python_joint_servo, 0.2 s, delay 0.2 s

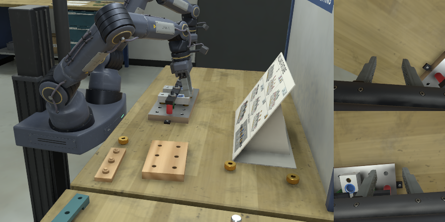R joints -1 45 52 95 -60 73 69, 462 11 127, 22 2 -97, 5 -100 -1, 49. L joints -15 29 -77 87 18 68 -31, 362 518 132, 0 0 -100, 50 -87 0, 49. Torso joints 448. Base. Camera 695 -1231 559, -23 90 -38, 97 25 1
right.servo_j([-0.018, 0.785, 0.909, 1.657, -1.051, 1.281, 1.197])
right.gripper.move(0.049)
left.servo_j([-0.257, 0.505, -1.349, 1.525, 0.321, 1.195, -0.535])
left.gripper.move(0.049)
torso.move(0.448)
base.move(0.000, 0.000, 0.000)

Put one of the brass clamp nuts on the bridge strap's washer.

right.servo_j([0.301, 0.656, 0.917, 1.766, -1.174, 1.058, 0.982])
left.servo_j([-0.257, 0.505, -1.349, 1.526, 0.321, 1.193, -0.535])
